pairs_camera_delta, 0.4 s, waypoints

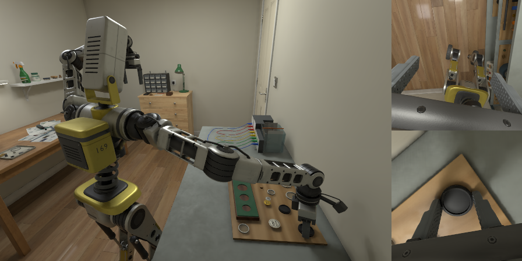R 380 334 636, 15 93 32, -51 35 -78, 48. L -359 -279 1061, 4 92 39, 88 15 -44, 110. Base. Camera 591, -4 -92 -39

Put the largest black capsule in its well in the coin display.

R: position x=-4 y=-28 z=-5 rotation rx=+0.5 ry=-0.3 rz=+0.7 grip=-11 | base forward=+0 left=+0 turn_left=+0.0
